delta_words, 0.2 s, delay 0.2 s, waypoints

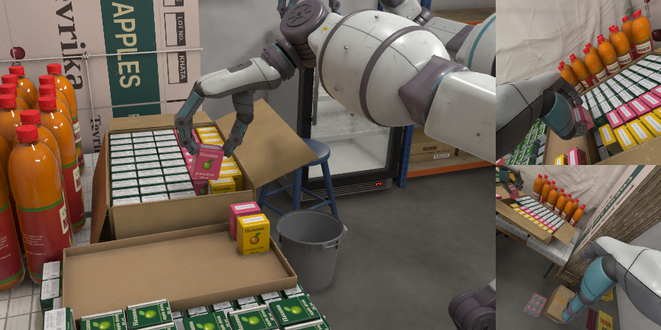R 170 195 1430, 0 100 0, -96 0 -26, 119, tips 21 -14 152, 30 130 154, 6 130 155. L -65 335 832, -25 97 -6, 93 26 25, 42, tips 21 -27 153, 34 -89 154, 9 -89 154. Base. Camera 622, 0 41 91, 100 0 0

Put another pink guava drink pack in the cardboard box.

R right 0 tipaway 0t500500500 L left 16 down 8 away 28 tipnear 1 tipleft 3 close 14t500491498i500504499m500504499 B500500500
